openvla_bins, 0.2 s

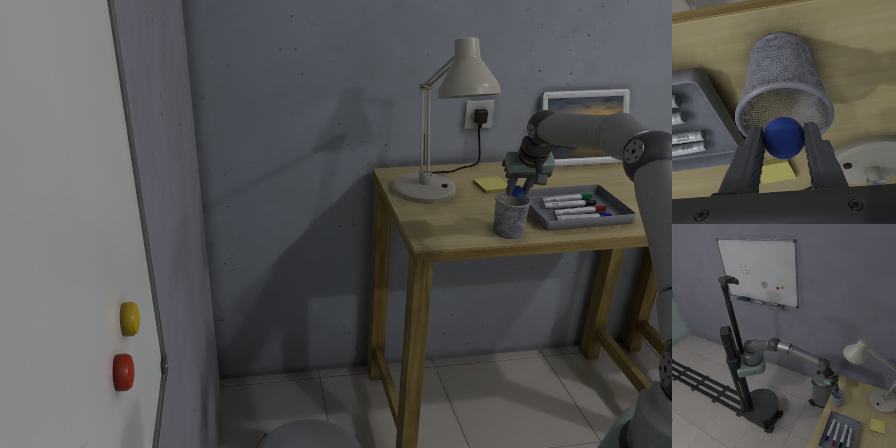R 457 -87 1644, -5 58 81, -100 3 -8, 31. Base. Camera 824, 1 -88 -47

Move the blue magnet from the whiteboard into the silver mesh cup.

127 131 131 126 128 128 1 128 128 128
